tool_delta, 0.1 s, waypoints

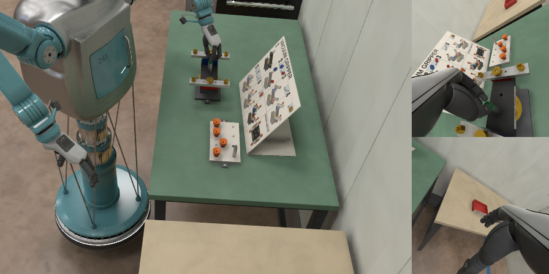R -275 1045 833, 0 100 0, 88 0 -47, 96, tips 15 -12 123, 21 106 124, 4 106 125. L 113 1187 1587, 0 100 0, -65 0 76, 8, tips 15 -35 124, 21 -58 125, 4 -58 125. Base. Camera 2198, 6 72 69, 100 -8 0

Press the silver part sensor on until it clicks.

L500500500500500500492t500496500i500506500m500506500 B500500500
